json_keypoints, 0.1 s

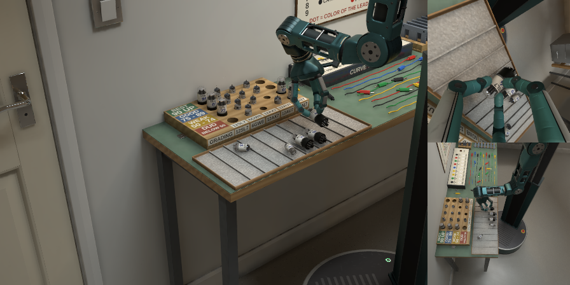R 213 -156 78, -15 44 -89, 47 82 33, 26, tips 0 -23 152, 14 8 150, -20 12 152. Base. Camera 588 1357 859, -4 -87 -49, -100 8 -4
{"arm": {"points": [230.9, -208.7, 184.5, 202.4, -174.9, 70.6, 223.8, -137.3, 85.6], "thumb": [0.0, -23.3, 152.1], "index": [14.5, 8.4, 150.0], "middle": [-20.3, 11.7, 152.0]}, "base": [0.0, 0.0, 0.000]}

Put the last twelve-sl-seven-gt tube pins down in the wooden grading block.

{"arm": {"points": [274.4, -191.3, 216.5, 264.5, -181.0, 96.4, 278.0, -154.8, 101.2], "thumb": [0.0, -17.7, 150.0], "index": [11.5, 7.4, 149.0], "middle": [-12.3, 5.7, 149.0]}}
